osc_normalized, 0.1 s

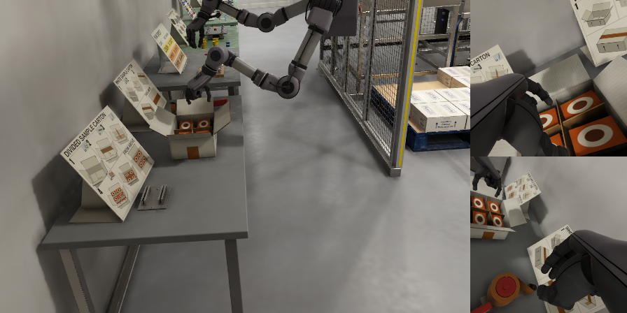R 708 -75 340, 4 11 -99, 48 87 12, 18, tips 15 30 124, 22 63 126, 5 63 125, -11 40 66, -27 38 59. L 554 373 205, 1 -13 -99, -90 -43 5, 47, tips 15 -4 124, 24 -88 126, 5 -44 74, -11 -40 66, -27 -37 59. Base. Camera -92 1986 814, 26 -85 -46, -96 -26 -7

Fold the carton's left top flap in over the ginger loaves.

[0.000, 0.000, 0.000, 0.000, 0.000, 0.000, 0.62, 0.000, 0.000, 0.000, 0.000, 0.000, 0.000, 0.000, 0.000, 0.000, 0.000, 0.000, 0.000, 0.000, 0.000, 0.000, -0.037, 0.151, 0.038, -0.068, 0.005, 0.052, 0.02, 0.000, 0.000, 0.000, 0.000, 0.000, 0.000, 0.000, 0.000, 0.000, 0.000, 0.000, 0.000, 0.000, 0.000, 0.000, 0.000, 0.000, 0.000]
